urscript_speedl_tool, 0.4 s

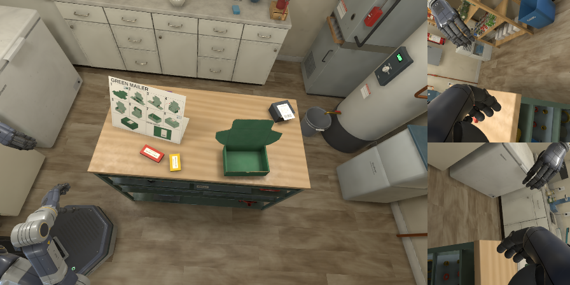R -515 899 164, 29 91 30, -72 0 69, 80, tips 15 -1 124, 21 94 125, 4 94 125, -12 95 122, -27 95 106. L -789 901 428, 30 91 30, -72 0 69, 77, tips 15 -1 124, 21 -92 125, 4 -92 125, -12 -93 122, -27 -92 108. Base. Camera 1972, 8 89 45, 100 -9 0

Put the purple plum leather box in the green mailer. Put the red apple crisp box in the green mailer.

speedl(in_tool([0.001, 0.000, -0.001, 0.00, 0.00, 0.00]), a=5) # right
rq_move(42) # right
set_thumb([0.000, 0.000, 0.000]) # right
set_index([0.000, 0.000, 0.000]) # right
set_middle([0.000, 0.000, 0.000]) # right
set_ring([0.000, 0.000, 0.000]) # right
set_little([0.000, 0.000, 0.000]) # right
speedl(in_tool([0.001, 0.000, -0.001, 0.00, 0.00, 0.00]), a=5) # left
rq_move(53) # left
set_thumb([0.000, 0.000, 0.000]) # left
set_index([0.000, 0.000, 0.000]) # left
set_middle([0.000, 0.000, 0.000]) # left
set_ring([0.000, 0.000, 0.000]) # left
set_little([0.000, 0.000, 0.000]) # left
set_base([0.003, 0.097, -0.186])
